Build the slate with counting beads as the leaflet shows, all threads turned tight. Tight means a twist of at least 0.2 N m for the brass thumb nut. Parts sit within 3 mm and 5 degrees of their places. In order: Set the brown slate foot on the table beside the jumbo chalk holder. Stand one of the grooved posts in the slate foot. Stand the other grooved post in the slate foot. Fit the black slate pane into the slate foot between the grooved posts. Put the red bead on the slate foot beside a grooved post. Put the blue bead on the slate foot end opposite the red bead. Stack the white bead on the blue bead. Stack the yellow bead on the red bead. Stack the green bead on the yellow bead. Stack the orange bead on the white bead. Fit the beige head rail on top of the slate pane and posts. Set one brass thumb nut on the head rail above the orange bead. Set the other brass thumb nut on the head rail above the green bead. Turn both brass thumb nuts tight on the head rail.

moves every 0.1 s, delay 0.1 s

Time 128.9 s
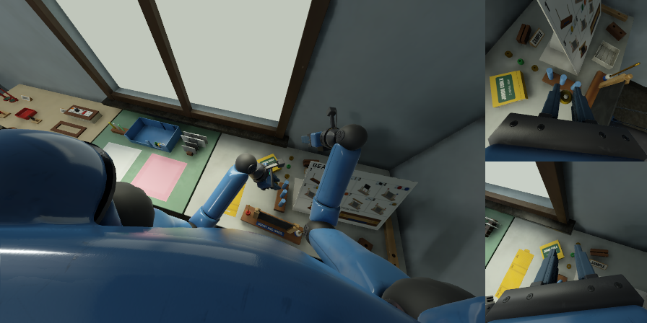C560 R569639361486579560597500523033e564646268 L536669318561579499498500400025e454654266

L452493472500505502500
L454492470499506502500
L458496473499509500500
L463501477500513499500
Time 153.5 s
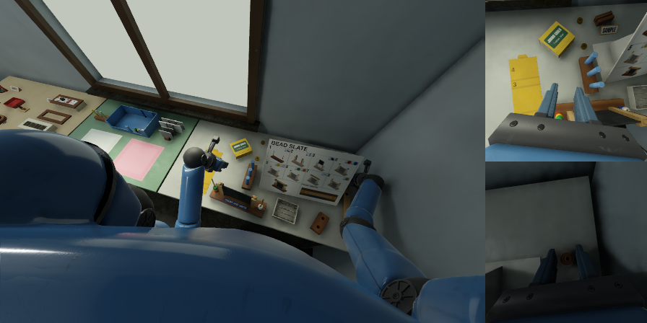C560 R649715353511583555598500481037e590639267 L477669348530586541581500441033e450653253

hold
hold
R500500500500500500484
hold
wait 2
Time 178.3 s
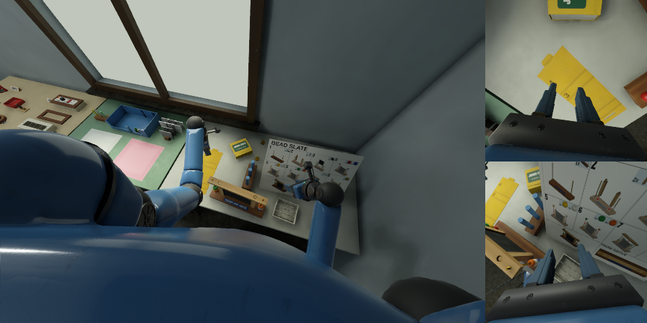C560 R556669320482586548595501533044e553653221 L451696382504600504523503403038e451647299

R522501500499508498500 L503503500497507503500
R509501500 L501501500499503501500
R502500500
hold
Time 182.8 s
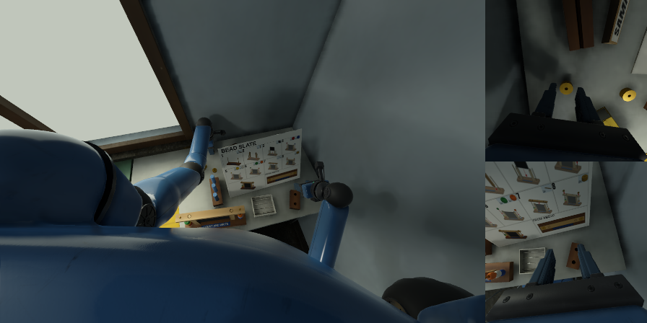C560 R565669320489587549597500523044e552653222 L452713395500600500513500401038e452637317

L500510500
L500507500
hold
hold
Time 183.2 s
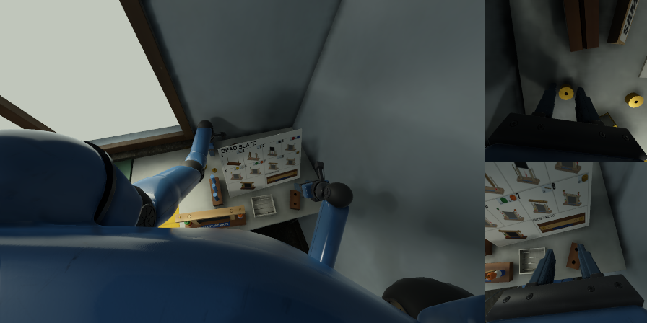C560 R565669320489587549597500523044e552653222 L452718395499600500514500401038e452635318

L500500500500500500480
hold
hold
hold
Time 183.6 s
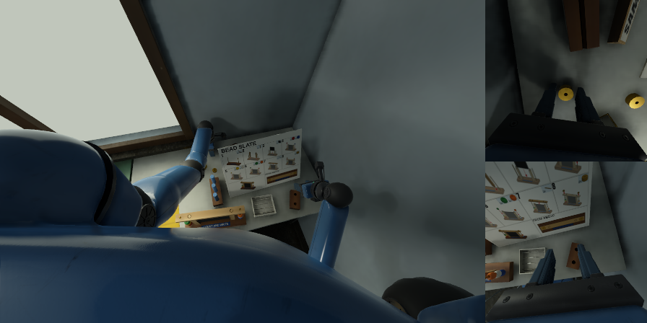C560 R565669320489587549597500523044e552653222 L452718395499600500514500401038e452635319

hold
hold
L499499500
L499495500
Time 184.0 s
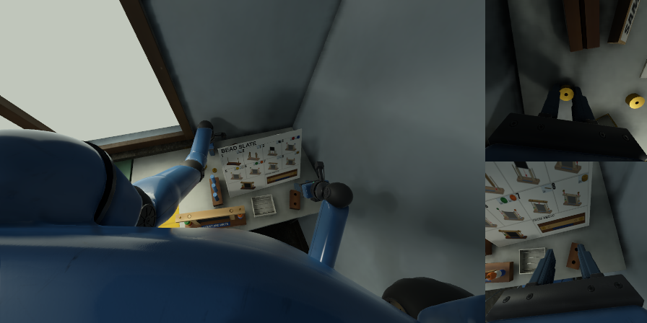C560 R565669320489587549597500523044e552653222 L452718395499600500514500401026e452635319

L500490500
L501483499
L500479499
L500482499
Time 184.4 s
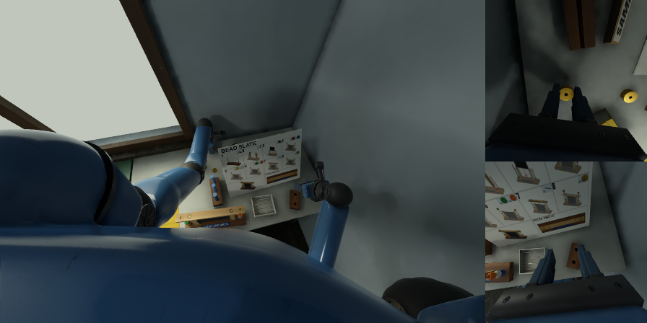C560 R565669320489587548597500523044e552653222 L452713395499600500514500401026e452637317

L500487500
L500493500
hold
hold
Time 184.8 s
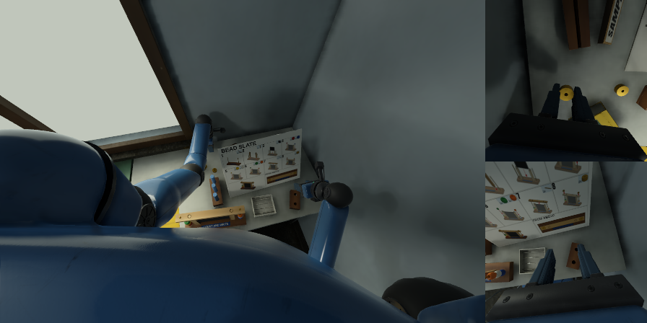C560 R565669320489587549597500523044e552653222 L452708395499600500514500401026e452637316

L500499494
L500496486
L500493473
L500490461
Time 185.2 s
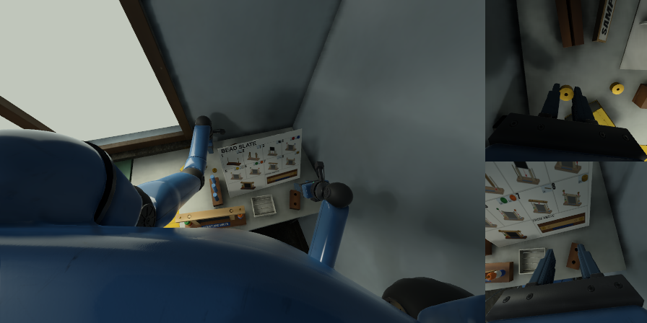C560 R565669320489587548597500523044e552653222 L452707390499600500514500401026e452640312

L500488453
L500487453
L500490464
L500494477
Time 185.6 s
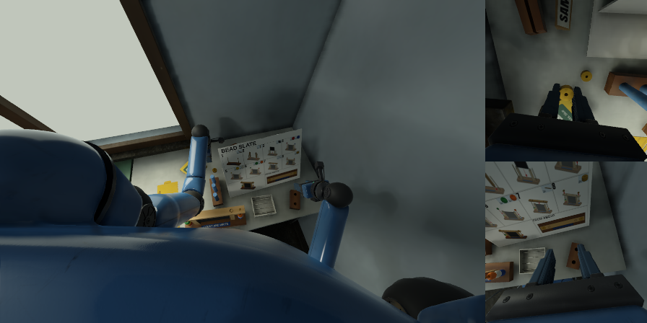C560 R565669320489587549597500523044e552653222 L452702372499600500514500401026e452649294

L500497489
hold
hold
hold
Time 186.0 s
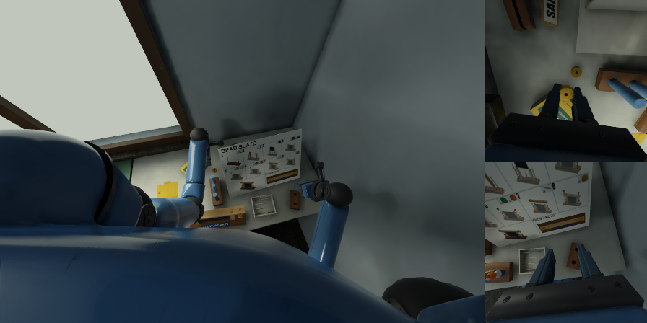C560 R565669320489587548597500523044e552653222 L452701367499600500514500401026e452651287

L500499500
R500495499e500496500 L500495500e500496499
R500488500e500488500 L500488500e500489499
R500481500e500482500 L500481500e500482499
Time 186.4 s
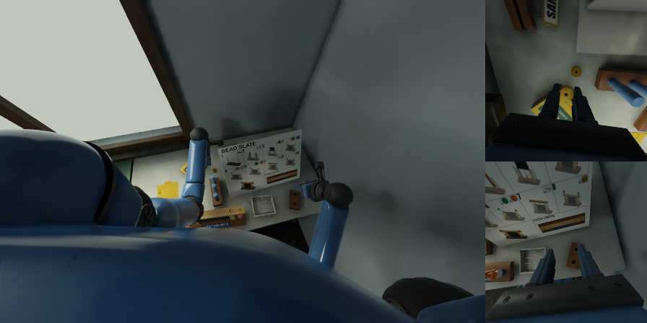C560 R565669320489587548597500523044e552654222 L452700367499600500514500401026e452651288

R500476500e500480502 L500476500e500480500
R500475500e501480503 L500474500e500480500
R500478500e500480501 L500477500e500480500
R500480500e500480500 L500480500e500480499
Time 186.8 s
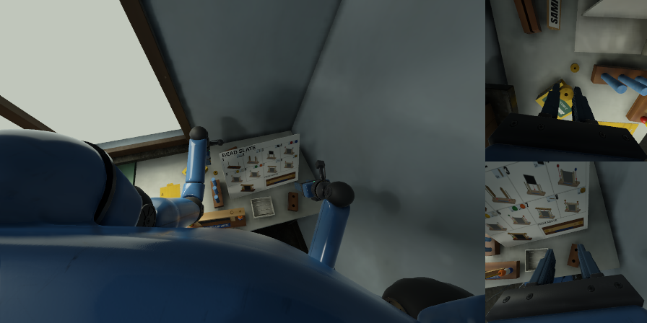C560 R565667320489587549597500523044e553654223 L452699367499600500514500401026e452652288

R500480500e500480500 L500480500e500480499
R500481500e500480499 L500481500e500480499
R500480500e500480499 L500480500e500480499
R500482499e500480498 L500482500e500480499
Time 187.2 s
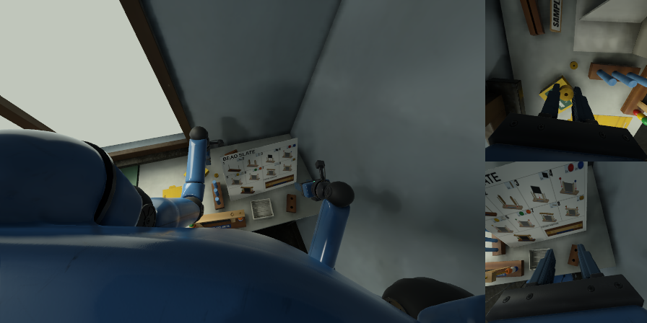C560 R565668320489587549597500523044e553654223 L452699367499600500514500401026e452652288

R500488499e499482496 L500488500e500483498
hold
R500500500
hold
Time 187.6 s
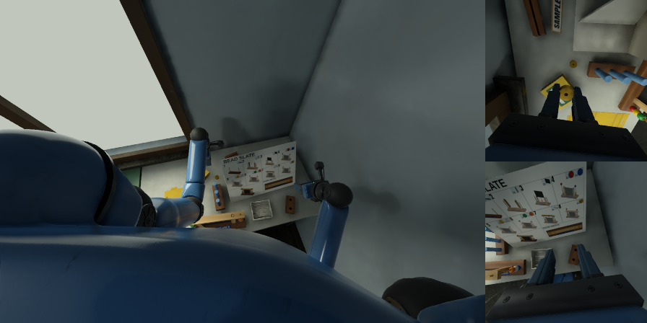C560 R565670320489587548597500523044e552653222 L452701367499600500514500401026e452650288

L500499500
hold
L500498499
L501493498
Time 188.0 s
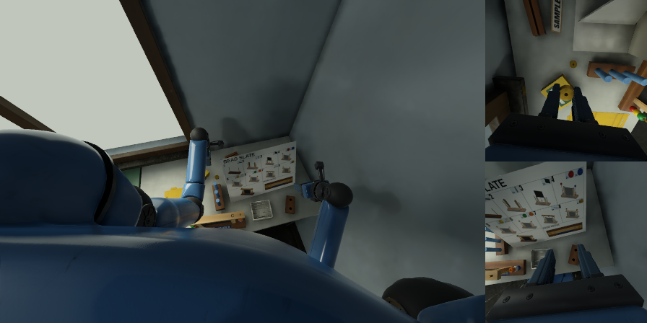C560 R565669320489587548597500523044e552653222 L452701367499600500514500401026e452651288

L504489493
L510487483
L517488471
L524492460
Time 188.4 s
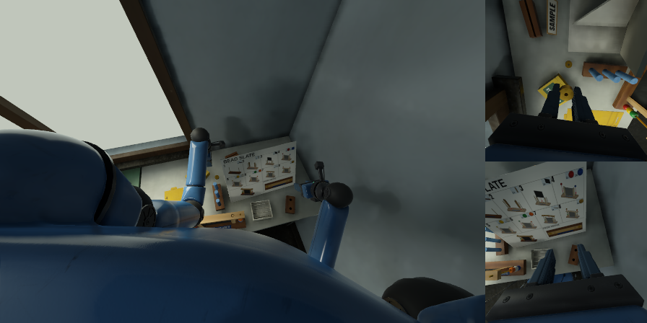C560 R565669320489587548597500523044e552653222 L455696362499600500514500401026e453651284

L528496452500500499500
L530498448
L530500447
L531500447
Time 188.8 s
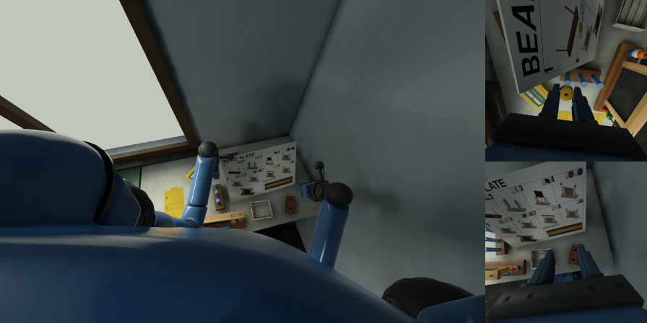C560 R565669320489587549597500523044e552653222 L468695341500600501514501401026e452654267

L531500447
L531500447
L531500447
L530500447500501499500
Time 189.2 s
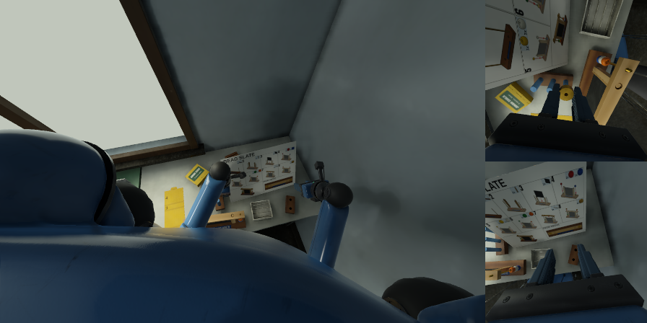C560 R565669320489587548597500523044e552653222 L481695317499600501514501401026e445653250

L528500451
L523500459
L516501470
L510501483
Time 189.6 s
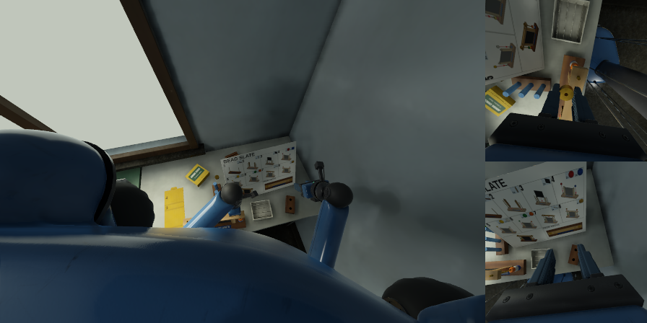C560 R565669320489587549597500523044e552653222 L492694298500600501512501401026e433650246

L505500492
hold
L501500499
hold
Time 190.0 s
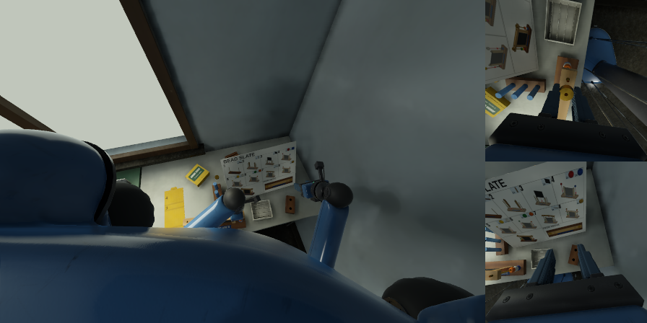C560 R565669320489587549597500523044e552653222 L493695294500600501513500401026e430650247

hold
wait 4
L501500500
hold
L503501500
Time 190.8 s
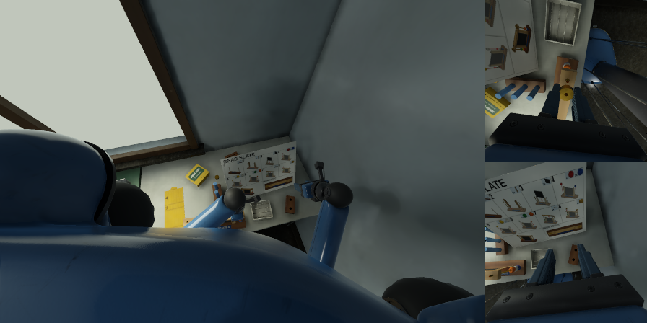C560 R565669320489587549597500523044e552653222 L494695294500600501513501401026e430650248

L504501501
L505502501
L505502501499500500500
L505502501
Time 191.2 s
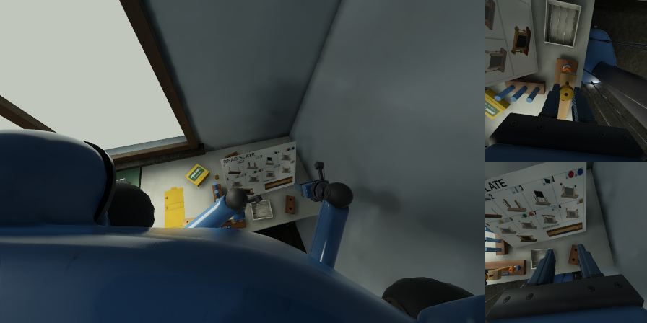C560 R565669320489587549597500523044e552653222 L496696295500600500513500401026e431650249

L504502500
L502503500
L501504500
L501505500
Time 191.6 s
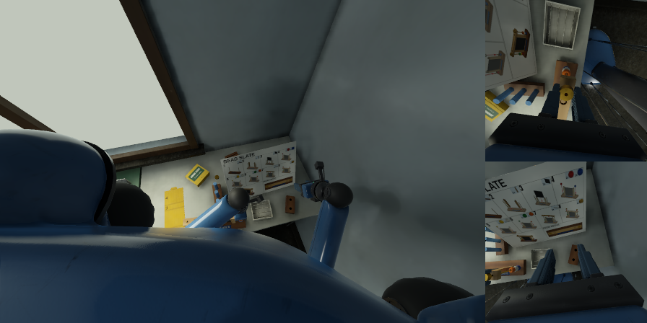C560 R565669320489587549597500523044e552653222 L497697295500600500513500401026e432651250

L500505500
L500505500
L500504500
L499503500
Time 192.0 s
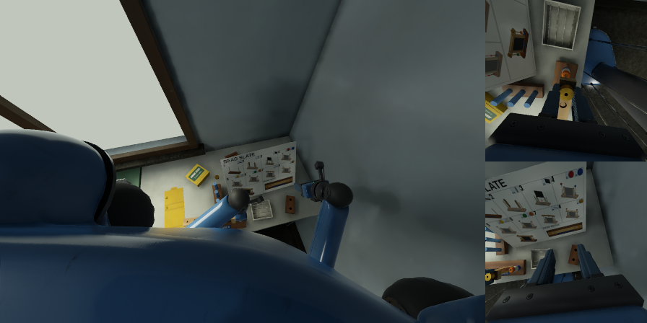C560 R565669320489587549597500523044e552653222 L497699295500600500513500401026e432651250

hold
hold
L500500501
hold
hold
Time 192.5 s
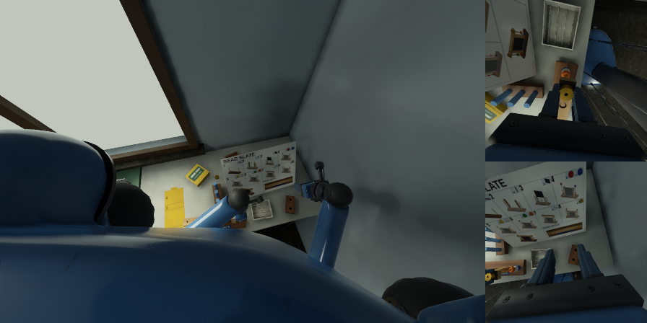C560 R565669320489587549597500523044e552653222 L497699295500600500513500401026e432651250

hold
L500500500
hold
hold
hold
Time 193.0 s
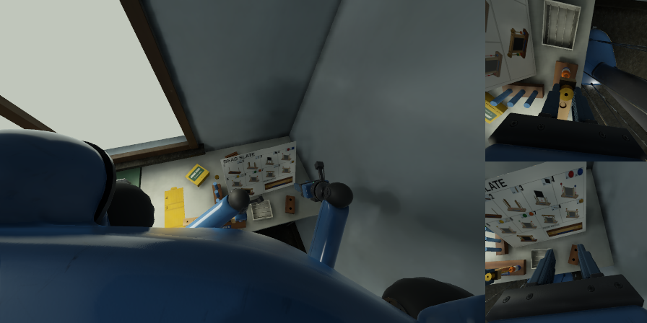C560 R565669320489587549597500523044e552653222 L497699295500600500513500401026e432651250

hold
L500500500500500500512
hold
hold
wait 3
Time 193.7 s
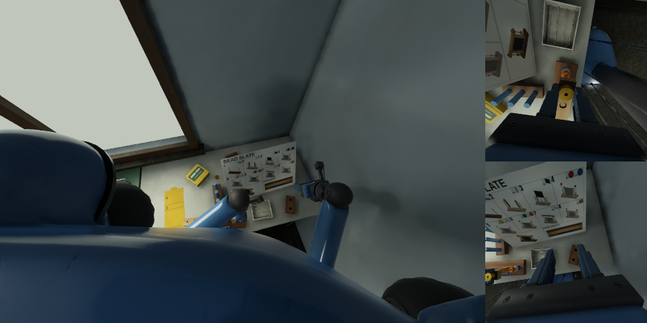C560 R565669320489587549597500523044e552653222 L497699295500600500513500401037e432651250

L500498500
L500495500
L502490501
L507483505500499499500
